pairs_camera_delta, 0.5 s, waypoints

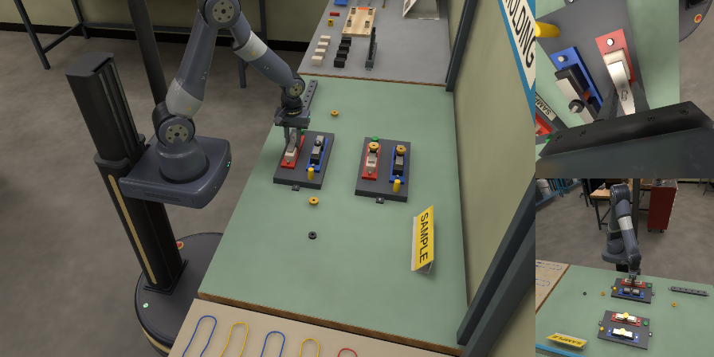R 87 -129 1465, 6 73 68, -96 -14 24, 27. Base. Camera 1816, -6 -74 -67

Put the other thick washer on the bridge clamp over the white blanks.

position x=+0 y=-10 z=-10 rotation rx=+0.1 ry=+0.0 rz=+0.0 grip=+3 | base forward=+0 left=+0 turn_left=+0.0
